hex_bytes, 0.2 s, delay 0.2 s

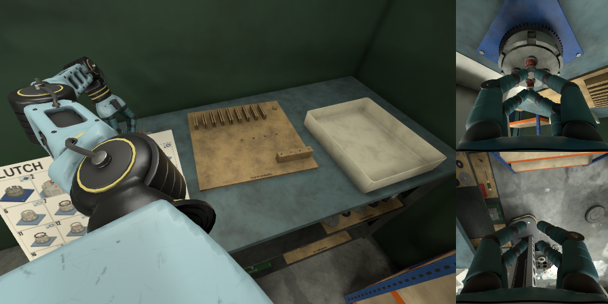R 461 365 -100, 0 100 0, 25 0 -97, 15, tips 19 -16 131, 19 15 131, -19 16 131, -19 -16 131. L -343 517 547, 36 92 -17, 43 -1 90, 6, tips 19 10 130, 19 -13 130, -19 -11 128, -19 -1 127. Base. Head 58 49. Camera 638, 0 75 66, 100 0 0

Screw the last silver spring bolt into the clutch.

800800800800800800DE38008008008008008008008008008008008008008008007FF7F4810FFF800800800800800800800800800800800800800800800800800
